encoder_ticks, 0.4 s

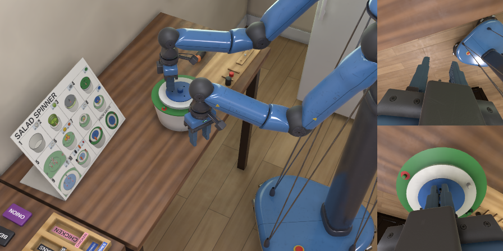R joints -6 34 68 0 -102 2, 628 -161 159, 0 0 -100, 7 -100 0, 8. L joints -12 21 92 0 -113 -47, 540 117 177, 0 0 -100, -86 -51 0, 41. Torso joints 832. Base. Camera 651 1219 1458, -5 -67 -74, -100 6 0
1983,2430,2824,2047,892,2066,8,1910,2285,3097,2047,764,1509,41,832,0,0,2048

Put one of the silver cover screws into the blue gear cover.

1982,2430,2817,2047,898,2066,0,1910,2285,3098,2047,764,1509,41,832,0,0,2048
